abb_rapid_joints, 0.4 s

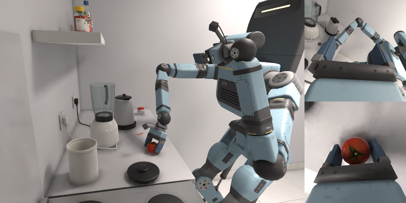R joints 93 4 -126 87 -121 39 74, 618 63 24, 42 26 -87, 53 -85 0, 74. L joints 46 35 8 121 -69 80 12, 457 290 542, 21 -97 -7, -89 -22 39, 94. Torso joints 393. Camera 839 1032 557, -21 -94 -26, -98 21 2
T_ROB_R: MoveAbsJ [92.6,4.3,-126.1,87.2,-121.0,39.3,74.1], vmax, fine, tool0;
T_ROB_R: g_MoveTo 73.6;
T_ROB_L: MoveAbsJ [46.1,35.2,7.8,121.2,-68.8,79.5,12.1], vmax, fine, tool0;
T_ROB_L: g_MoveTo 94.0;
Set_torso [392.8];

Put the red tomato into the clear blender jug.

T_ROB_R: g_MoveTo 67.6;
